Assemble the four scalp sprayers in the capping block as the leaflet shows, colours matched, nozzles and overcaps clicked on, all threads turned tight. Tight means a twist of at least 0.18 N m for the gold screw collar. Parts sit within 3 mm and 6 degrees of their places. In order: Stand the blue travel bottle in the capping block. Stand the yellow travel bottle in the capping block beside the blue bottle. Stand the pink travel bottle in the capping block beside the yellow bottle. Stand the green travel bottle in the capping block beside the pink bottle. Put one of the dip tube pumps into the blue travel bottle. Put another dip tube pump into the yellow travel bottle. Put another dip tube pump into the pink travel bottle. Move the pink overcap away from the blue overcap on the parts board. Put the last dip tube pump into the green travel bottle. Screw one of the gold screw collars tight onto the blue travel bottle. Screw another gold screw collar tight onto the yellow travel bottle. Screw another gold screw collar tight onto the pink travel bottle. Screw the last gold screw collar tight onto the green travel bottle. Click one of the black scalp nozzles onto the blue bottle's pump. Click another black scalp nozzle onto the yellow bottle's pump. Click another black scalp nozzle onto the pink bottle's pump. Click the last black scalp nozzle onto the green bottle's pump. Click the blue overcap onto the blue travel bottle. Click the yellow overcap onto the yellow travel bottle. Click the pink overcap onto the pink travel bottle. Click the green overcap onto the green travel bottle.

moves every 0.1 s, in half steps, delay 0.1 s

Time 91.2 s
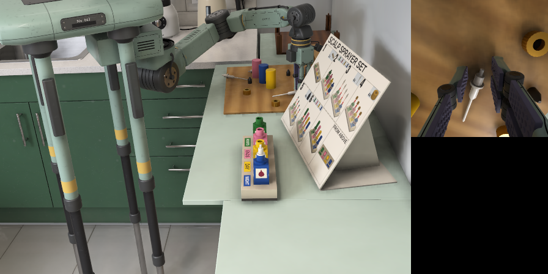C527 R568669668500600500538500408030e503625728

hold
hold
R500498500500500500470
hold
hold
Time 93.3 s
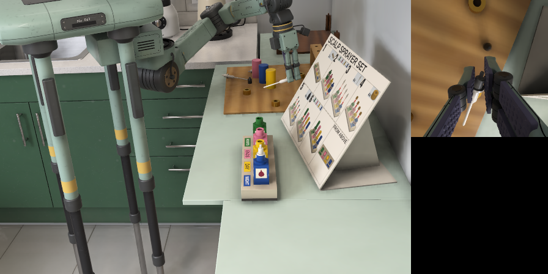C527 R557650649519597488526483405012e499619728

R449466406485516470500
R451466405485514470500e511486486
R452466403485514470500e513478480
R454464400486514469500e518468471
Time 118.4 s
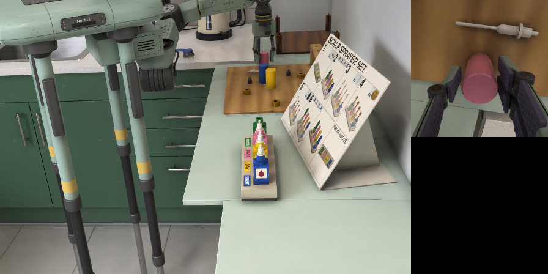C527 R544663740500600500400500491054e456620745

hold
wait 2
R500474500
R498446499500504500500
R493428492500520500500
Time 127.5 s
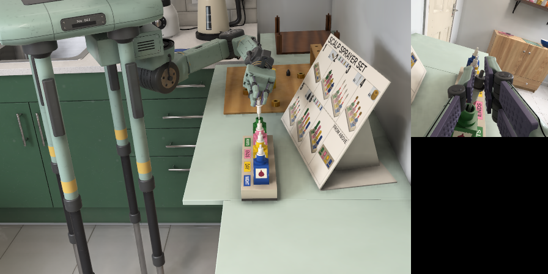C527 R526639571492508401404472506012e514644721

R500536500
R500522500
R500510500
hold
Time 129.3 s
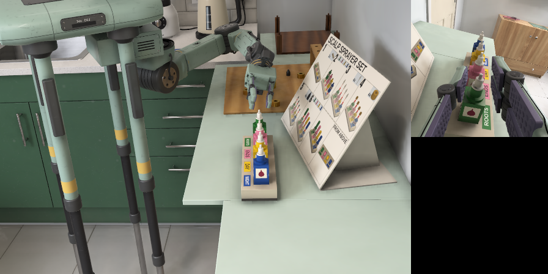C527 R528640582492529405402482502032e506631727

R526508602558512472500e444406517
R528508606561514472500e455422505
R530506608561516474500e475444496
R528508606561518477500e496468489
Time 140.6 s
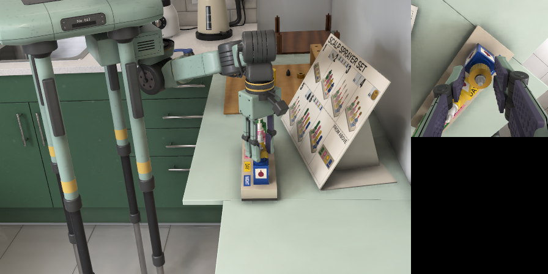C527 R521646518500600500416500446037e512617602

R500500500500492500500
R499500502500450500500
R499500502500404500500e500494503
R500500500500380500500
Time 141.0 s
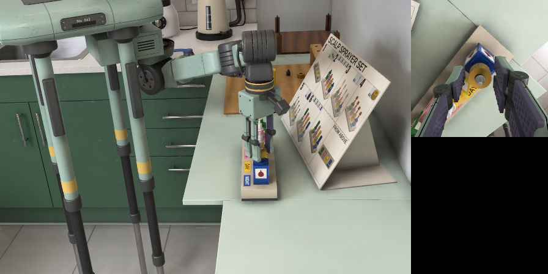C527 R521646518500600500430500428037e512617603

R501500498500376500500e498492503
R500500500500376500500
R500500500500374500500
R500500500500374500500e499494502
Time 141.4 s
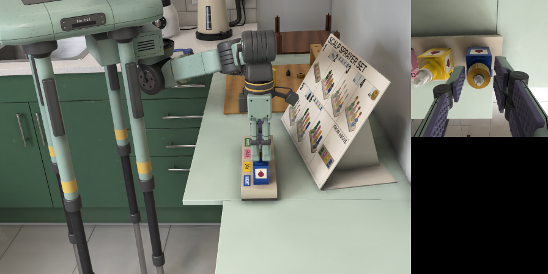C527 R521646518500600500501500400037e512616603

R500500500500374500500
R502498501500376500500
R500500500499376502500e500494503
R500500500500374500500
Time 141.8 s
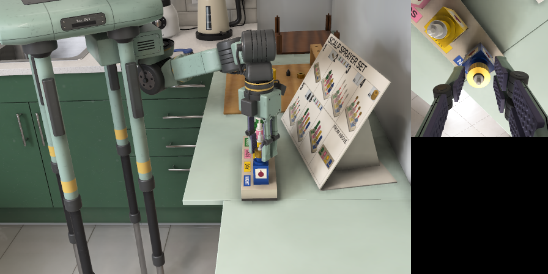C527 R521646518500600500579500438037e512615603

R500500500500378500500e498490503
R498500499500378500500
R500500500500374500500
R500500500500374500500e499494502
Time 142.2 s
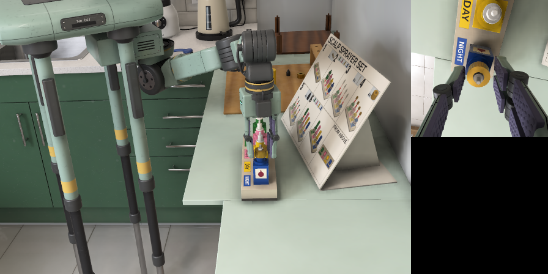C527 R521646518500600500594500534037e511614603

R500500500500374500500
R500500500500376500500e498492506
R500500500499374502500
R500500500500374500500e498492503
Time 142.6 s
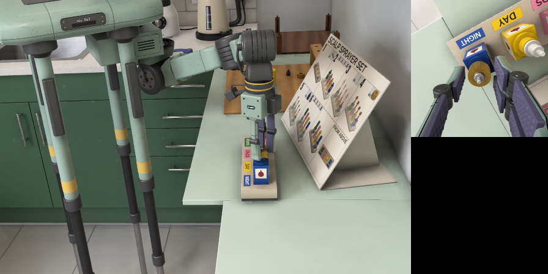C527 R521646518500600500531500595037e511612604

R500500500500378500500
R500500500500378500500e496488505
R500500500500384500463
R500500500500426500500
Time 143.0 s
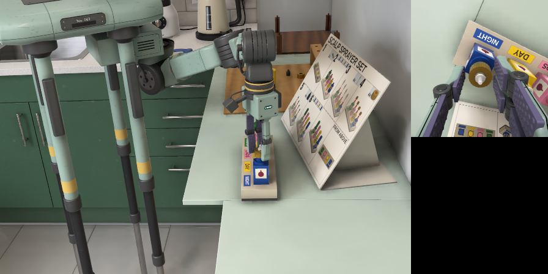C527 R521646518500600500446500584037e510610604

R500500500500472500500
hold
hold
hold
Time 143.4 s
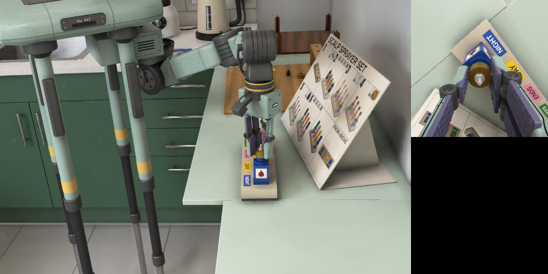C527 R521646518500600500428500570026e510610604

hold
hold
R500500500500508500500
R500500500500550500500
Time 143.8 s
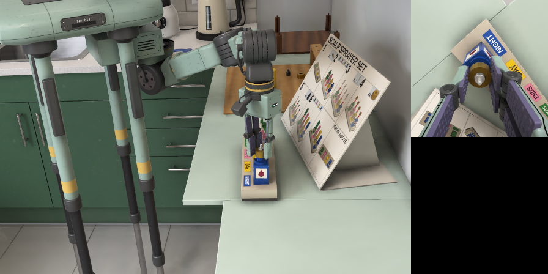C527 R521646518500600500429500570025e510610604

R500500500500594500500e503504500
R500500500500618500500
R500500500500622500500e501504498
R500500500500626500500
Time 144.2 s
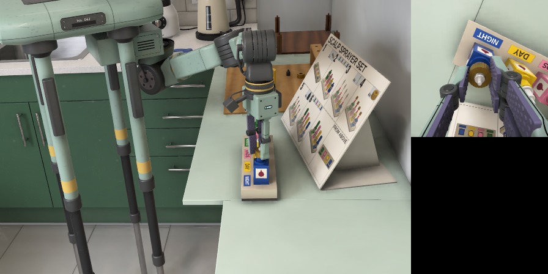C527 R521646518500600500487500599025e511611604

R500500500500626500500
R500500500500626500500e501506498
R500500500500624500500
R500500500501626498500
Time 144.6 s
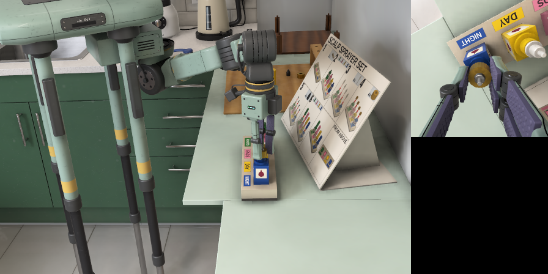C527 R521646518499600500570501571025e512613604

R502502501501624498500e500506497
R502502501500626497500
R502500501498624499500
R502500501500626500500e500504500
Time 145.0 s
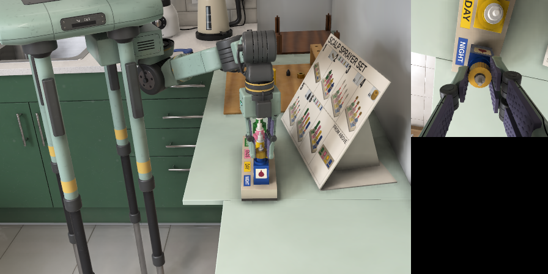C527 R521646518500600500599500490025e512615603

R501500498501624498500
R500500500500626497500
R500500500498624499500e502502501
R502500501498624499500
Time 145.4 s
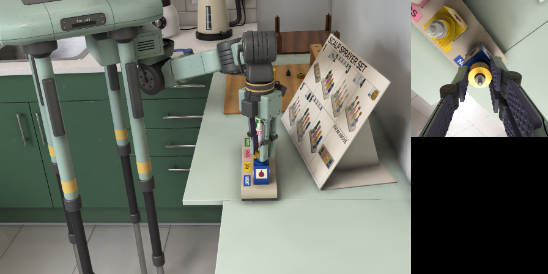C527 R521647518499600500563501422025e512616603

R503500500498626499500
R501500498498624499500e501502498
R500500500500626500500
R500500500498626499500
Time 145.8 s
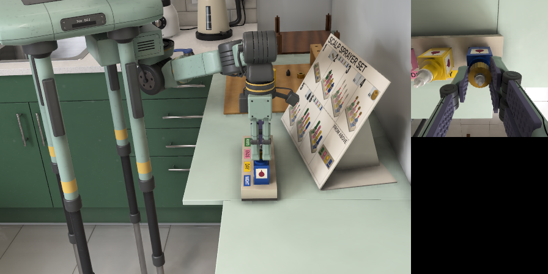C527 R521647518499600500479500402025e512617603

R500500500498616499500e503502500
R500500500500576500500
R500500500500530500500
hold
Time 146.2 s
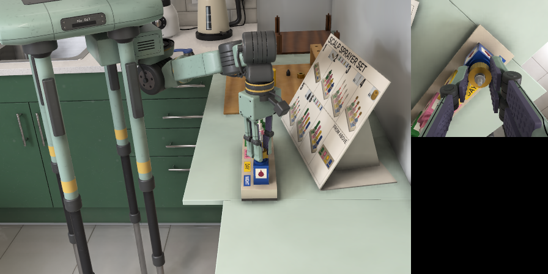C527 R521647519500600500416500445025e512617603

hold
R500500500500500500511
hold
hold
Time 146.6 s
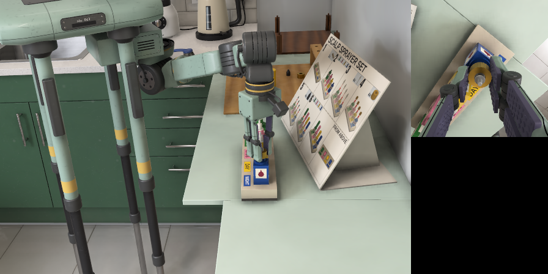C527 R521647519500600500416500446026e513617603

hold
R500500500500492500500
R500500500500450500500
R500500500500404500500e499494502
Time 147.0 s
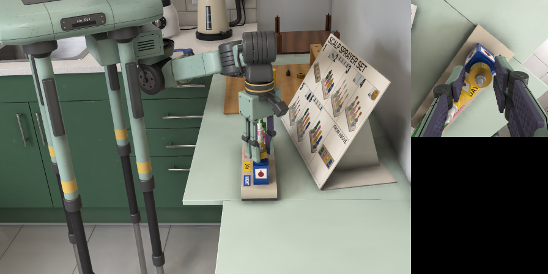C527 R521647519500600500419500442037e513617603

R500500500500380500500
R500498500500376500500
R500500500500376500500e500494500
R500500500500374500500
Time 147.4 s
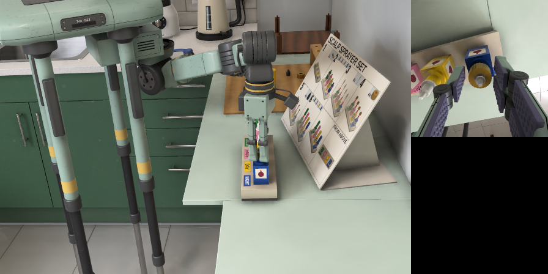C527 R521647518500600500490500400037e512616603

R500500500500376500500
R500502500500374500500e499494502
R498502499502374501500
R500498500500376500500
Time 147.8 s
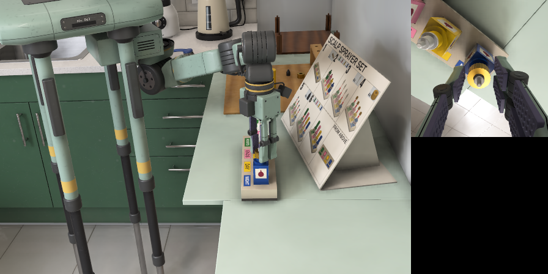C527 R521647518500600500564500423037e512616603

R500498500500376500500e498492503
R500500500500378500500
R500500500500376500500
R500500500500378500500e499492502
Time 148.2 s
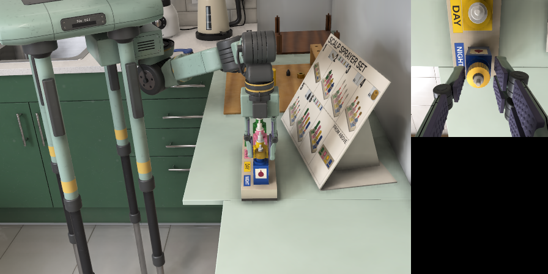C527 R521647518500600500599500512037e512614603

R500500500500374500500
R500500500500376500500e498490503
R500500500499374502500
R500498500500376500500e496490502
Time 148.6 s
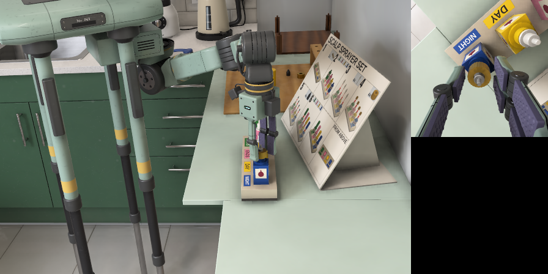C527 R521647518500600500561500579037e512613604

R500500500500376500500
R498500499500378500500e496490505
R500502500500376500500
R500500500500384500463
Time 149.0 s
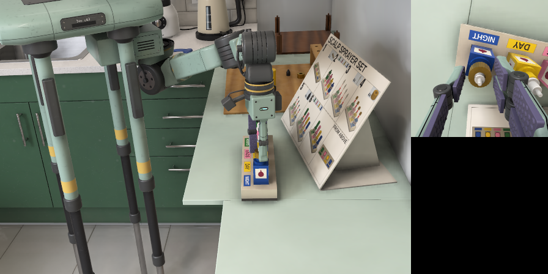C527 R521647518500600500465500594037e511611604

R500500500500426500500
R500500500500470500500
hold
hold
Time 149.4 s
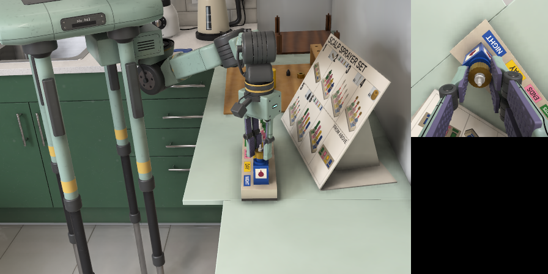C527 R521647518500600500428500569026e511611604

hold
hold
hold
R500500500500508500500
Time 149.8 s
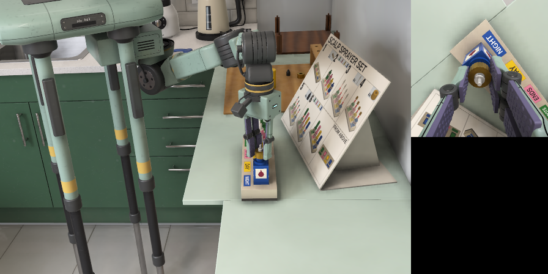C527 R521647518500600500428500570026e511611604

R500500500500550500500e499498502
R500500500500596500500
R500500500500620500500
R500500500500624500500e503506500
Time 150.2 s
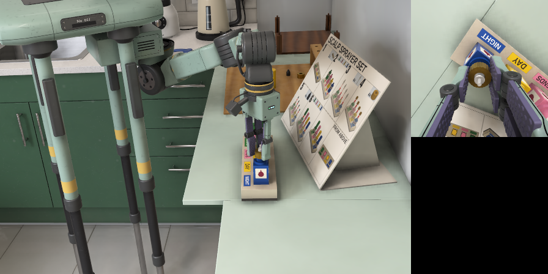C527 R521647518500600500465500594025e511612604

R500500500500626500500
R500500500500626500500
R500500500500624500500e502506497
R500500500500626500500
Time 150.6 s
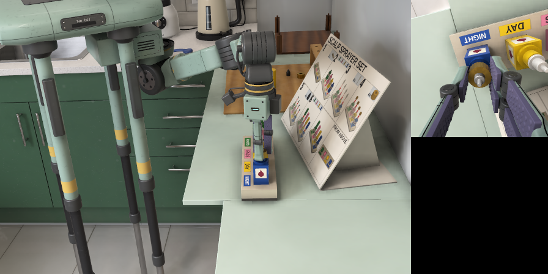C527 R521647518500600500552500586025e512613604

R500500500500626500500
R502500501500626500500e501504496
R502500501500624500500
R500500500500622500500
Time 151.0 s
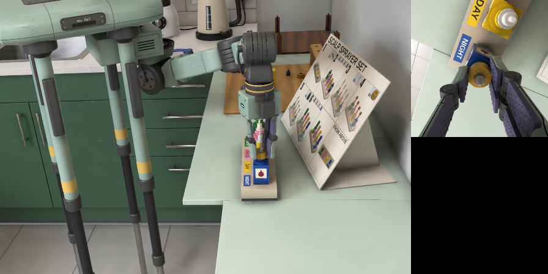C527 R521647518499600500599501512025e512615604

R500500500500626497500e501506498
R500500500500626497500
R502500501498624499500e503500500
R503500500500622500500
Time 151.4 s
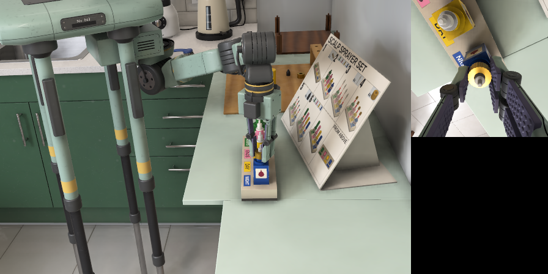C527 R521647518500600500571500430025e513616603

R503500500500624500500e498500499
R500500500500624497500
R500500500498624499500
R500500500498624499500e503504500
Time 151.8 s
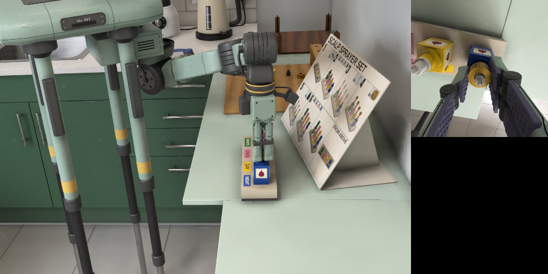C527 R521647518499600500501500400025e513616603

R501500498500624500500
R501500498498616499500
R500500500498576499500e503502502
R500500500
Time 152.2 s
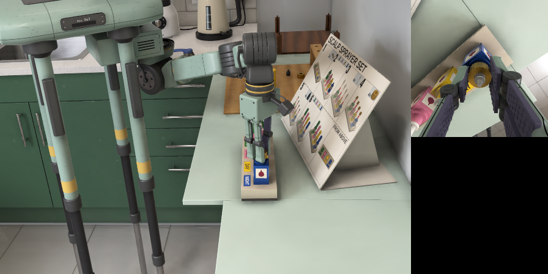C527 R521647518500600500424500435025e513618602

R500500500500506500500
hold
hold
R500500500500498500511
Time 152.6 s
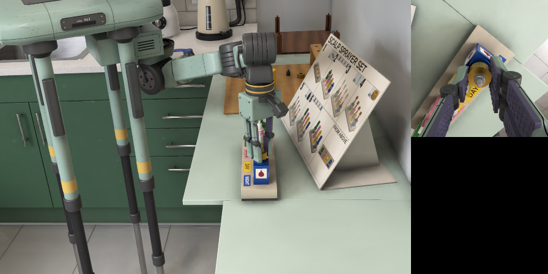C527 R521647518500600500416500446025e513618603

hold
R500500500500500500500
hold
R500500500500492500500
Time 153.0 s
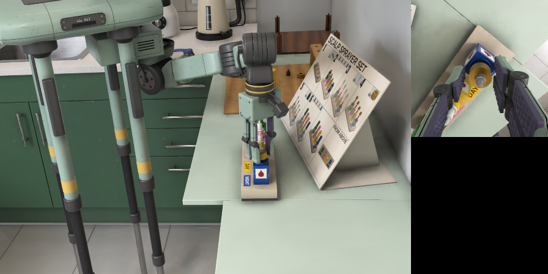C527 R521647518500600500416500446037e513618603

R500500500500450500500
R500500500500404500500e499494502
R500500500500380500500
R500498500500376500500
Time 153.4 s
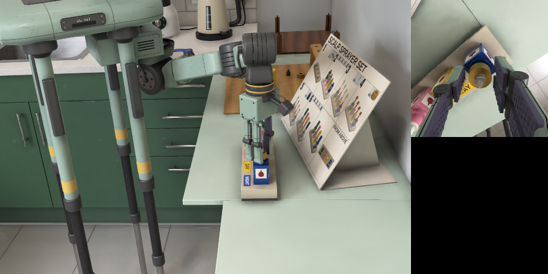C527 R521647518500600500448500415037e513617603

R500500500500374500500e500494503
R500500500500374500500
R500500500500374500500
R500500500502376501500e496494502
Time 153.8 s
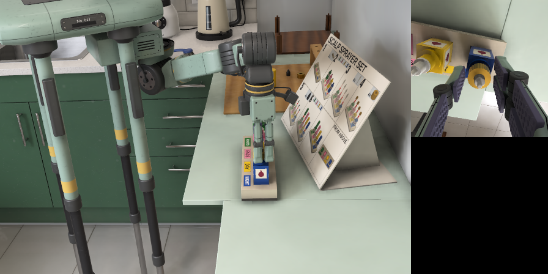C527 R521647518500600500534500406037e513617603

R500500500502376501500
R500500500500376500500
R498500499500374500500e499494502
R500500500500376500500
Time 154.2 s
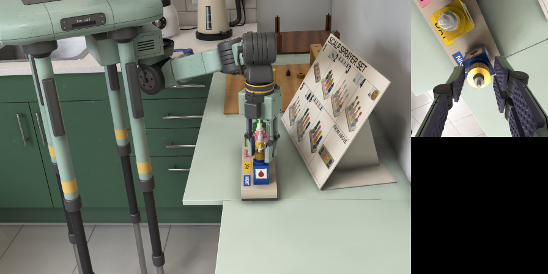C527 R521647518500600500595500468037e512615603

R500498500500374500500e498490503
R500500500500374500500
R500500500500374500500e498490503
R500500500500376500500
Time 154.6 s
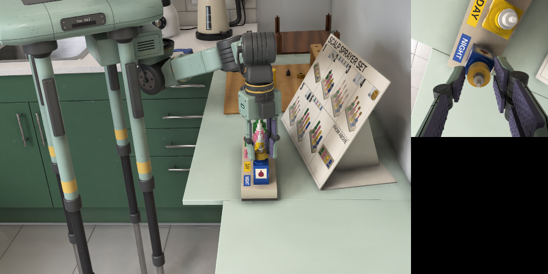C527 R521647518500600500584500554037e512614604

R500500500500374500500
R500500500500376500500e498492503
R500500500500374500500
R500498500500376500500e496488502
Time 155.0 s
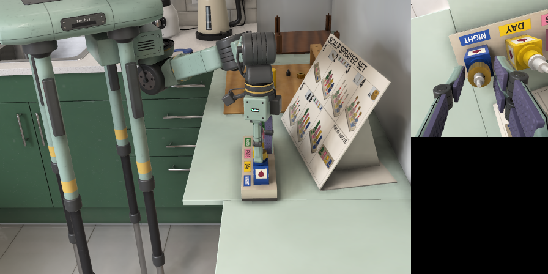C527 R521647518500600500509500600037e511612604

R500502500499378502500
R500500500500384500463
R500500500500426500500e498492503
hold
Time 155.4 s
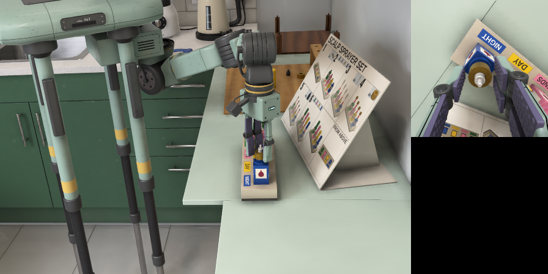C527 R521647518500600500433500574032e511611605

hold
R502500501500500500500
hold
hold
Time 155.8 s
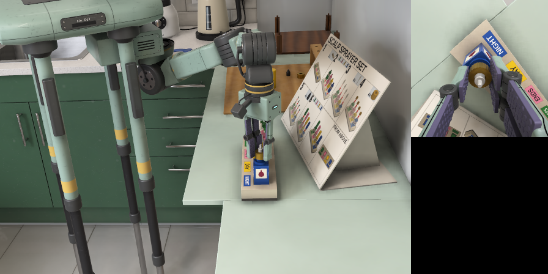C527 R521647518500600500428500570026e511610605

hold
R500500500500508500500
R500500500500546500500
R500500500500578500500
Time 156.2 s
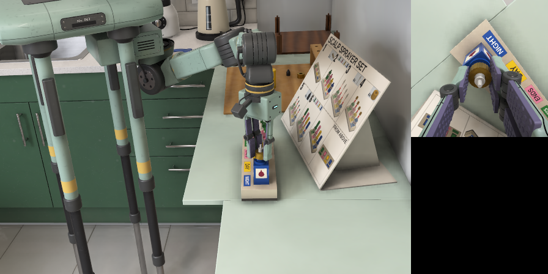C527 R521647518500600500432500573025e511611605

R500500500500562500500
R500500500500526500500
hold
hold
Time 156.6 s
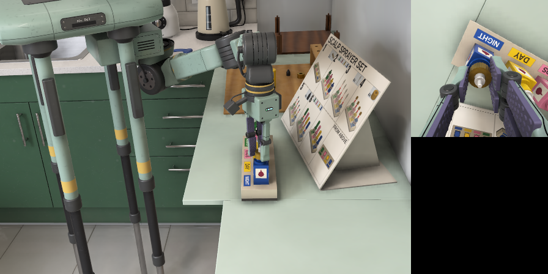C527 R521647518500600500462500593025e512612605

R500500500500544500500e497496500
R500500500500588500500
R500500500500610500500
R500500500500612500500e501506498
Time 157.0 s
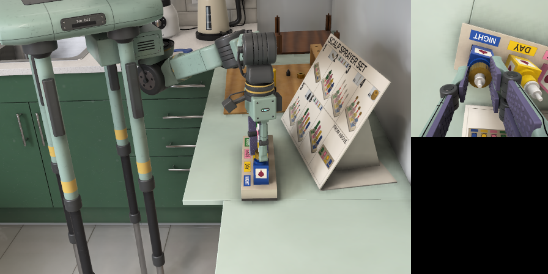C527 R521648518499600500501500600025e512613604

R500500500500612500500
R500500500498614499500
R500500500498612499500e504506498
R502500501500612500500
